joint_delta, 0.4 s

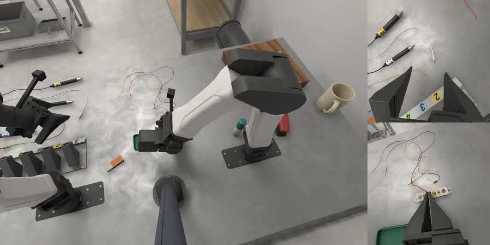R joints 78 10 135 28 134 -100, 267 -53 35, 70 -6 -71, -9 -100 1, 4. L joints -20 -16 134 47 71 113, 340 303 86, 34 -22 -91, -74 -66 -12, 75. Camera -97 -17 627, 46 -12 -88, -26 -97 0

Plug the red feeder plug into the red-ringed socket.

R499504501495498498497
